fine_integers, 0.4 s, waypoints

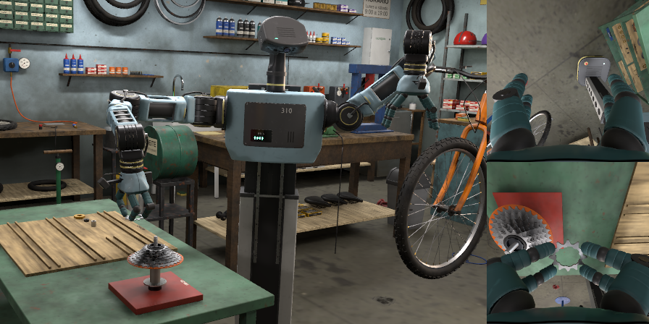R 505 -365 173, -5 6 -100, -81 -58 1, 30, tips 19 -23 110, 19 24 110, -19 24 110, -19 -23 110. L 353 368 444, 0 0 -100, 0 -100 0, 112, tips 19 66 131, 19 -66 131, -19 -66 131, -19 66 131. Base. Camera 1946 -57 595, -98 -2 -17, -3 100 4
50513,-36499,17262,-27692,14230,1150,3019,1853,-2283,10985,1857,2356,11002,-1857,2382,11023,-1857,-2348,11011,35289,36850,44408,-31414,6,22,11170,1857,6606,13107,1857,-6609,13104,-1857,-6610,13103,-1857,6606,13105,0,0,0

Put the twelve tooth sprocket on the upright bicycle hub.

57018,-30862,17097,-27603,14186,1211,1506,1854,-1761,10708,1857,1609,10595,-1857,1583,10610,-1857,-1582,10601,35290,36882,44395,-31428,5,48,11170,1857,6606,13107,1857,-6609,13104,-1857,-6610,13103,-1857,6606,13105,8,0,3
